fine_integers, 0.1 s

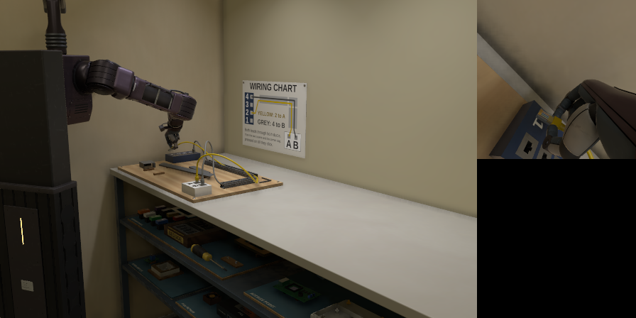R 615 -120 913, 18 -13 -97, 62 78 1, 4, tips 15 25 91, 16 45 92, 5 38 52, -9 36 47, -18 35 43. Base. Camera -1242 -1100 1287, 92 33 -20, 34 -94 0
61517,-11984,91338,9604,27611,-934,363,1451,2520,9124,1599,4460,9156,520,3826,5221,-881,3647,4725,-1825,3479,4271,0,0,0

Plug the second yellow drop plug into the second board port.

61719,-12324,91632,8753,26292,-1496,0,1652,4219,8124,1901,2957,8056,520,3837,5227,-881,3647,4625,-1865,3530,4250,1,12,1
